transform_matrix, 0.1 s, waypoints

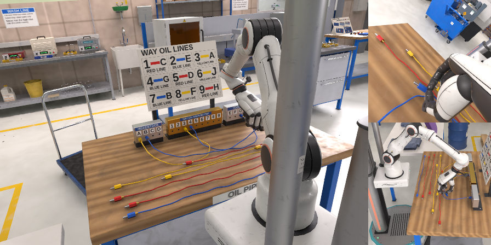R 494 -298 51, 1 -4 -100, -98 -19 -1, 0, tips 24 55 155, 27 75 156, 9 64 90, -14 60 80, -31 59 73. Base. Camera -311 472 590, 82 -41 -41, -47 -88 -6
matrix: 0.188 -0.982 0.014 0.494 -0.981 -0.189 -0.044 -0.298 0.046 -0.006 -0.999 0.051; gripper: 0.000; thumb: 0.024 0.055 0.155; index: 0.027 0.075 0.156; middle: 0.009 0.064 0.090; ring: -0.014 0.060 0.080; little: -0.031 0.059 0.073
base: 0.000 0.000 0.000

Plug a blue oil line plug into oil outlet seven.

matrix: 0.348 -0.937 0.020 0.504 -0.937 -0.348 -0.041 -0.280 0.046 -0.005 -0.999 0.057; thumb: 0.025 0.062 0.152; index: 0.028 0.069 0.153
